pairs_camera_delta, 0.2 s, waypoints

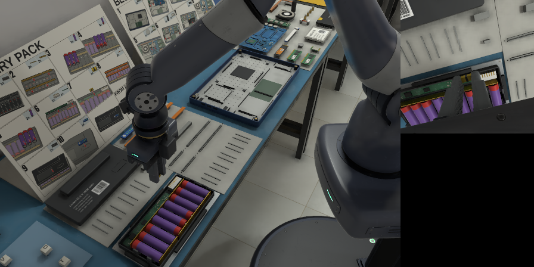R -92 85 827, 1 73 68, 50 -59 63, 15. Camera 687, -1 -74 -68

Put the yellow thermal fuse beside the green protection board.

position x=+5 y=+27 z=-18 rotation rx=-0.4 ry=+0.8 rz=+0.7 grip=-15
